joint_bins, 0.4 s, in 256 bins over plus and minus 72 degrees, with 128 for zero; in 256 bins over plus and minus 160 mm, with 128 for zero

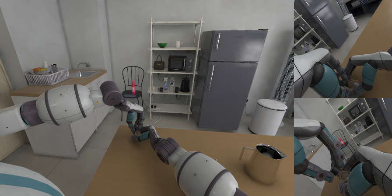R joints 94 -14 -92 71 -135 15 -84, 548 614 31, -46 80 -39, 87 50 0, 3, tips 20 46 150, 30 70 151, 7 68 150. L joints -25 72 59 119 -113 63 -153, 550 608 89, 0 0 -100, -98 -17 0, 15, tips 22 -37 154, 30 -75 154, 5 -70 155. Torso joints 394. Camera 207 73 530, 57 72 -40, 79 -62 0

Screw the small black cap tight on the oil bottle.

128 128 128 128 128 128 128 96 128 107 130 128 143 131 127 145 132 128 128 128 128 128 128 128 0 128 128 128 128 128 128 128 128 128 128
